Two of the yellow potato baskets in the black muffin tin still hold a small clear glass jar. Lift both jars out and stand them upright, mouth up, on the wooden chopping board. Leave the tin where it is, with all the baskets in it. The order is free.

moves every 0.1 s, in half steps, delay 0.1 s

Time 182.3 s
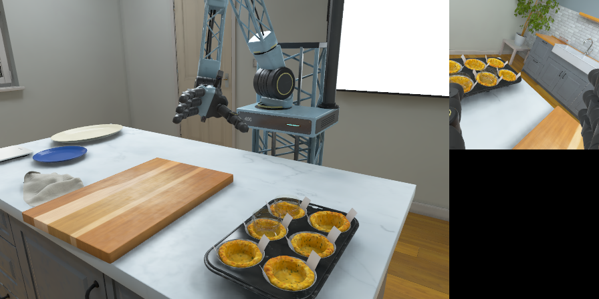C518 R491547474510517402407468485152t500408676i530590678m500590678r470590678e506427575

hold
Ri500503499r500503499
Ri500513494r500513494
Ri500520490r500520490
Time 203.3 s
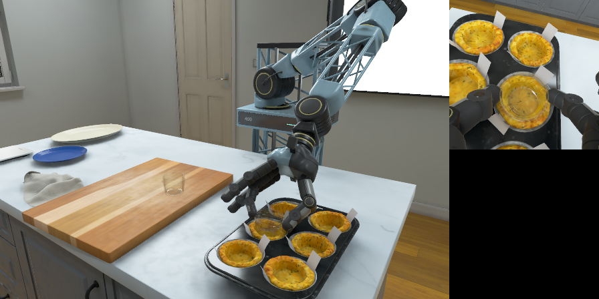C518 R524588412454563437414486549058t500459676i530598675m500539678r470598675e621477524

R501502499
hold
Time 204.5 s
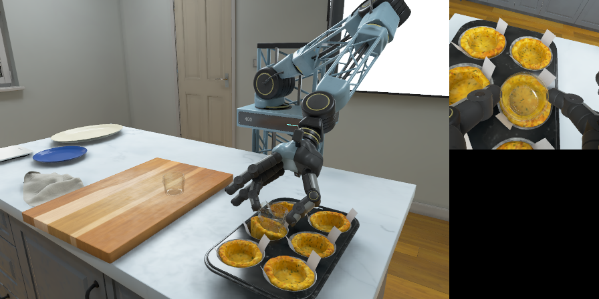C518 R526584412454563437414487550057t500459676i530598675m500540678r470598675e620474526

R486480498505500480500e376404502
R490484499504500487500e415440503
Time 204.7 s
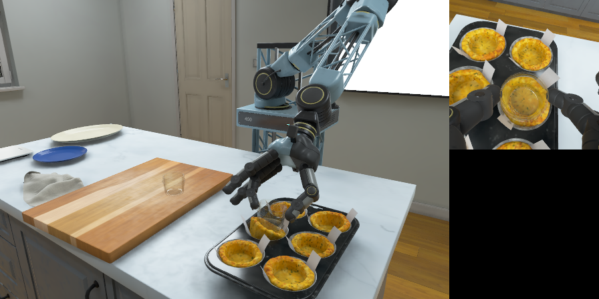C518 R525583412457566438414491550057t500459676i530598675m500540678r470598675e609464526

Re462474503
hold
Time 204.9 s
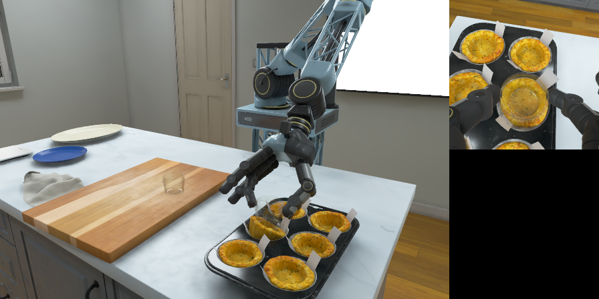C518 R523580411462570440413496550057t500459676i530598675m500540678r470598675e600457526

hold
hold
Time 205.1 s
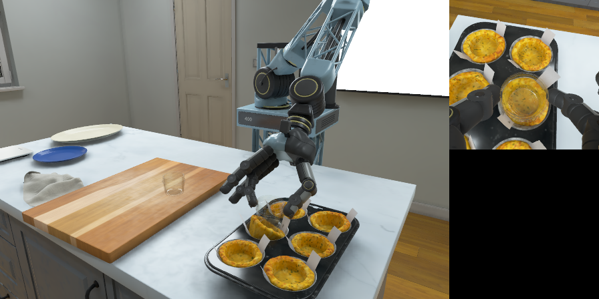C518 R524580411462571440413496550057t500459676i530598675m500540678r470598675e599456526

hold
hold
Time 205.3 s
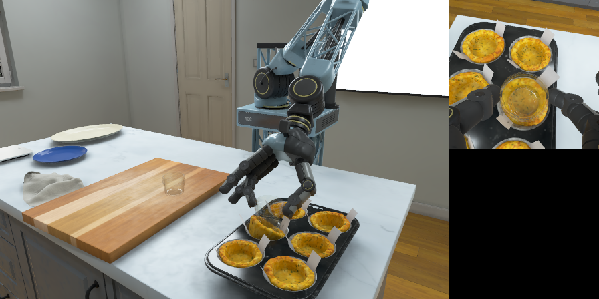C518 R524580411462571440413496550057t500459676i530598675m500540678r470598675e598456526

R499498501
hold
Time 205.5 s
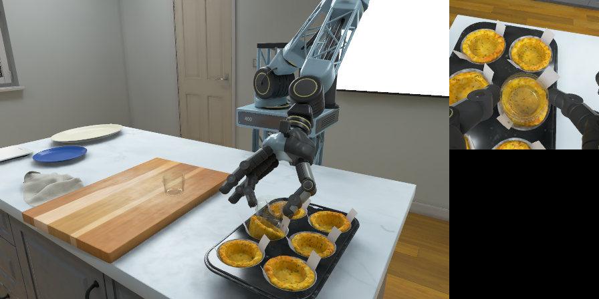C518 R524580411462571440413496550057t500459676i530598675m500540678r470598675e598456526

hold
hold
R504502501t500514497i500501499m500476494r500501499
